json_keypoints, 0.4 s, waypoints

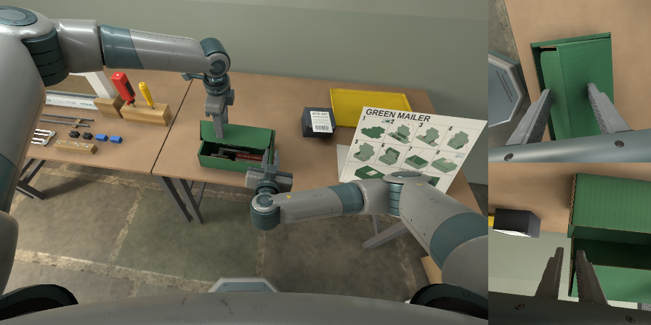R 569 -93 128, 93 -16 -34, 18 98 4, 20. L 649 73 171, 5 -1 -100, 99 -16 5, 58. Base. Head 0 56. Camera 127 1 738, 56 0 -83, 0 -100 0
{"right": {"points": [458.4, -73.7, 169.4, 565.7, -112.6, 127.3, 573.1, -73.2, 128.9]}, "left": {"points": [642.3, 73.7, 291.2, 687.0, 66.4, 173.5, 610.1, 78.9, 169.3]}, "base": [0.0, 0.0, 0.000], "head": [-0.001, 0.978]}

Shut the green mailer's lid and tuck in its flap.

{"right": {"points": [446.0, -165.3, 191.0, 553.2, -205.1, 149.3, 560.8, -165.6, 150.8]}, "left": {"points": [593.1, 81.2, 257.0, 665.5, 70.5, 154.4, 593.2, 81.9, 131.0]}, "head": [-0.001, 0.977]}
